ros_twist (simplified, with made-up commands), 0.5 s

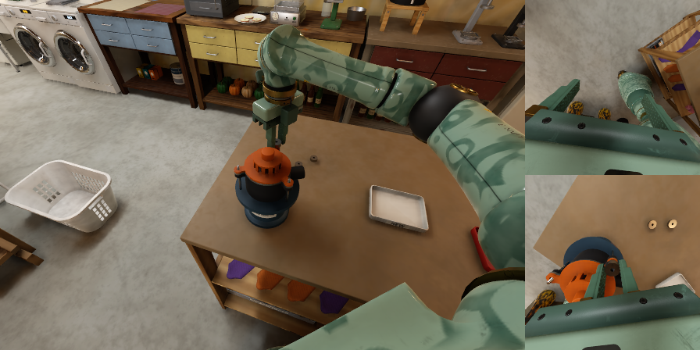R 517 -236 203, 0 0 -100, 29 -96 0, 25. L 404 402 358, 0 0 -100, 0 -100 0, 110. Base. Head -23 48. Camera 121 -31 573, 61 -26 -74, -39 -92 0

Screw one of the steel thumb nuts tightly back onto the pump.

right_twist: {linear: {x: 0.000, y: 0.000, z: 0.000}, angular: {x: 0.00, y: 0.00, z: -2.25}}
right_gripper: {position: 0.012}
left_twist: {linear: {x: 0.000, y: 0.000, z: 0.000}, angular: {x: 0.00, y: 0.00, z: 0.00}}
left_gripper: {position: 0.110}
cmd_vel: {linear: {x: 0.000, y: 0.000}, angular: {z: 0.000}}
head: {pan: 0.00, tilt: 0.00}
